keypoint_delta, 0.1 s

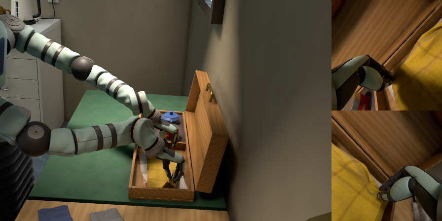R 76 648 975, 12 99 0, 99 -12 1, 0, tips 13 28 106, 18 41 105, 3 41 107. L 64 653 1173, 14 99 1, -99 14 -1, 0, tips 10 -38 102, 19 -40 105, 2 -43 105. Base. Camera 1483, 3 40 92, 100 -8 0

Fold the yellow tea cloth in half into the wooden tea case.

R497488502503500501494501501t501519494i499492497m501493496 L500500500t500500500i500500500m500501500 B500500500
